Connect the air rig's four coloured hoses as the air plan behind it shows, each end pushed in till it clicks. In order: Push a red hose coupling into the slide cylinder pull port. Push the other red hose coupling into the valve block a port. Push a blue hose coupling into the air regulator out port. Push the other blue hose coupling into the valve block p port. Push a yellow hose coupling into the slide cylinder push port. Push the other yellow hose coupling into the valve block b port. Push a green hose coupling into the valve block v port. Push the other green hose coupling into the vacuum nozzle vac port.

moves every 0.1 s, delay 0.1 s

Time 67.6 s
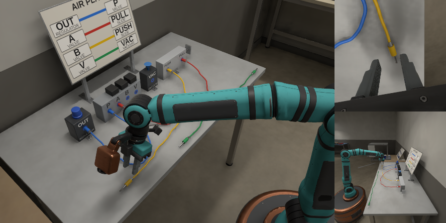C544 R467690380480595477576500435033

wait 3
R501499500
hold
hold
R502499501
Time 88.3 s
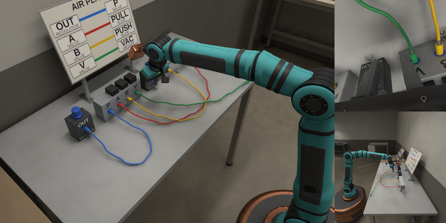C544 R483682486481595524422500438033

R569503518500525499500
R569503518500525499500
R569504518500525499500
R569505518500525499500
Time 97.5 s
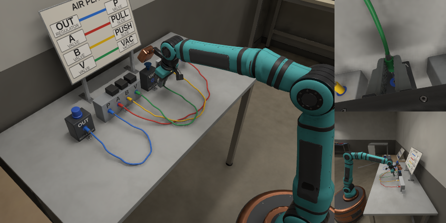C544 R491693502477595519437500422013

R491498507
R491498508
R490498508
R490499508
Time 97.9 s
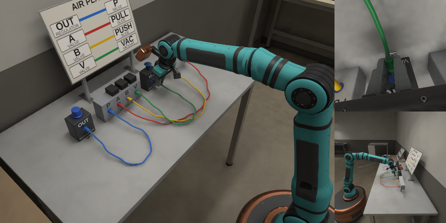C544 R488693504477595520437501422013

R490499508
R489499509
R489499508
R488499509
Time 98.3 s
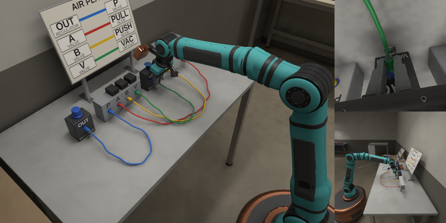C544 R486693506477596519437500422013

R488500509501500502500
hold
hold
R497499502
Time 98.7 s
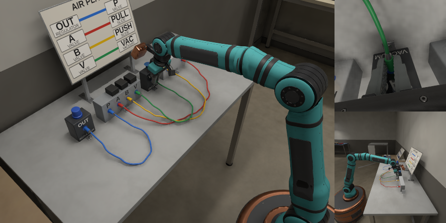C544 R484693508478596518437500422013

hold
hold
R499499500
R501499498
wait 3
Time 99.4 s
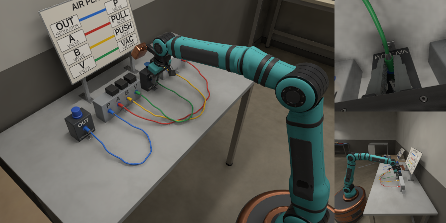C544 R484693508477595519437500422013

R501499498500500500520
hold
hold
hold
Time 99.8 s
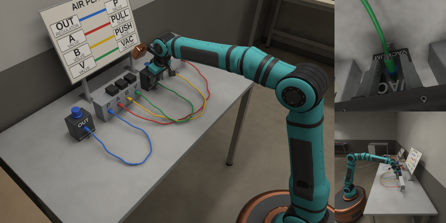C544 R484693508477595519437500422033

R501496499
R504485497
R507471494
R514456489
R520448484
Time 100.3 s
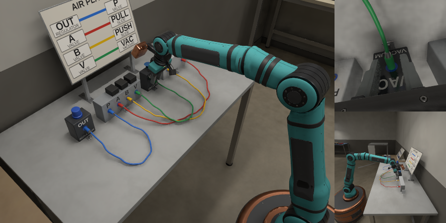C544 R485688507477595519437500422033

R526445478
R531445474500500500540
R535449471500500500540
R538452469500500500540
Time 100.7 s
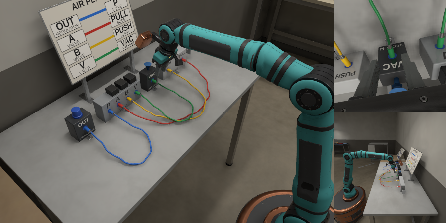C544 R491673501477595519437500422047

R539454468500500500540
R539455468500500500529
R535460471
R529467476
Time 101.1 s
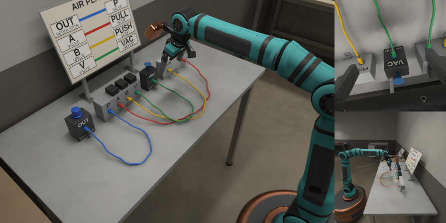C544 R503659492476595519437500422110

R519478484
hold
hold
hold
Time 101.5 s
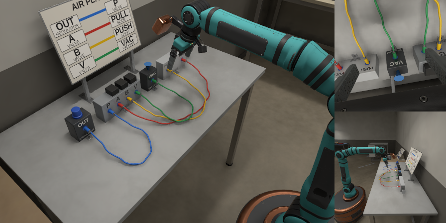C544 R510651486476595519437500422110

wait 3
R502498499
hold
hold
R501499500
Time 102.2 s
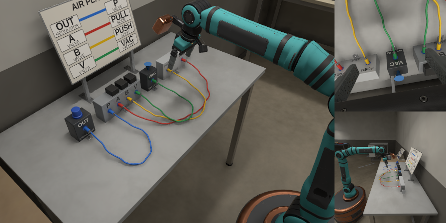C544 R511650486477595519437500422110

hold
hold
R501499499
hold
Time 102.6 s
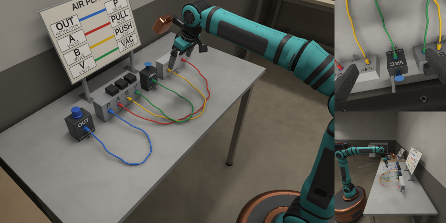C544 R511650486477595519437500422110

hold
hold
hold
hold
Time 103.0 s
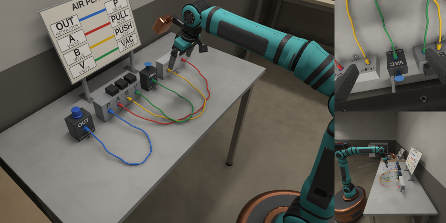C544 R511650486477595519437500422110

done
